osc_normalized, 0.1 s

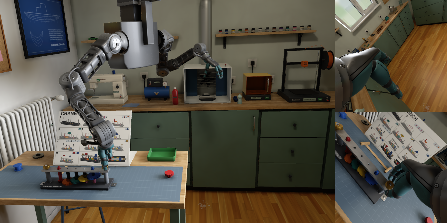R 272 -565 102, 0 -1 -100, -76 65 -1, 33, tips 15 23 125, 24 71 126, 6 70 125, -10 41 66. L 303 439 354, 0 0 -100, -100 0 0, 96, tips 15 12 123, 21 -106 124, 4 -106 125, -13 -107 122. Base. Camera 1162 -1284 660, -57 77 -28, 81 58 -5

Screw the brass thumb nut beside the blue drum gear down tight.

[0.000, 0.000, 0.000, 0.000, 0.000, 0.000, 0.30, 0.000, 0.000, 0.000, 0.000, 0.000, 0.000, 0.000, 0.000, 0.000, 0.000, 0.000, 0.000, 0.000, 0.000, 0.000, 0.000, 0.000, 0.000, -1.00, 0.000, 0.000, 0.000, 0.000, 0.000, 0.000, 0.000, 0.000, 0.000, 0.000, 0.000, 0.000, 0.000, 0.000, 0.000]
